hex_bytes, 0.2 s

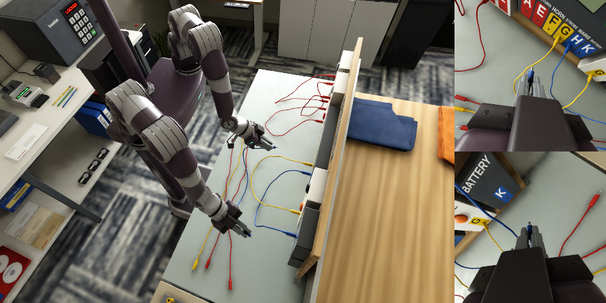R -42 910 253, 60 73 -32, -71 30 -64, 11. L 66 875 582, 65 76 -7, 4 -12 -99, 11. Base. Camera 1031, -10 84 54, 99 12 0

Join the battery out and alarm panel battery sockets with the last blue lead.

86977F87296C770708FFF8459BA85F6BB7D891DFFF800800800
